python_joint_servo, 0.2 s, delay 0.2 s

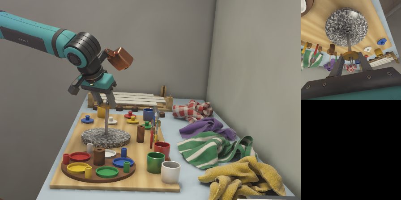R joints 23 0 100 36 78 -90, 671 -123 145, 29 50 -82, -86 50 0, 45. Camera 797 -1296 428, 2 98 -22, 100 0 7
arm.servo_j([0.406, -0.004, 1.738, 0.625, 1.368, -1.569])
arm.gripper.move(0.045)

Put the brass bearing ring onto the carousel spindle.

arm.servo_j([0.405, 0.017, 1.861, 0.648, 1.251, -1.657])
arm.gripper.move(0.035)
